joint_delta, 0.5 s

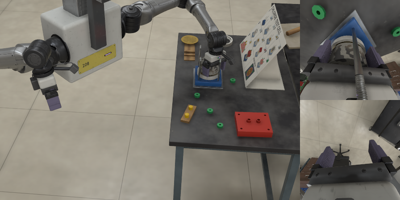R joints 5 108 22 127 -61 92 -26, 334 -383 1180, 13 6 -99, 92 -37 10, 94. L joints 78 95 -96 117 -97 74 13, 335 520 879, 0 0 -100, -16 -99 0, 94. Torso joints 291. Base. Camera 1418 -962 2088, -57 55 -61, 69 72 0

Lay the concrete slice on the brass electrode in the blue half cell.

R499500500500500499500500 L492497496496498494504488
